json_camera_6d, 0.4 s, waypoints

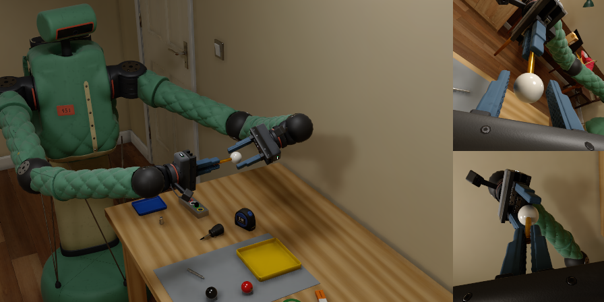R -34 36 1639, 85 -23 47, -4 86 50, 8. L 28 19 1672, -89 42 -14, -44 -80 41, 47. Camera 1117, -2 -90 -44
{"right": {"position": [-0.034, 0.036, 1.639], "rotation": [0.522, 0.448, -0.726, -0.044, 0.864, 0.502], "gripper": 0.008}, "left": {"position": [0.028, 0.019, 1.672], "rotation": [-0.058, -0.427, -0.903, -0.443, -0.799, 0.406], "gripper": 0.047}}

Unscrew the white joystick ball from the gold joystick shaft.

{"right": {"position": [-0.035, 0.036, 1.638], "rotation": [0.407, 0.859, -0.309, -0.332, 0.455, 0.827], "gripper": 0.000}, "left": {"position": [0.027, 0.020, 1.672], "rotation": [0.217, -0.532, -0.818, -0.440, -0.801, 0.405], "gripper": 0.047}}
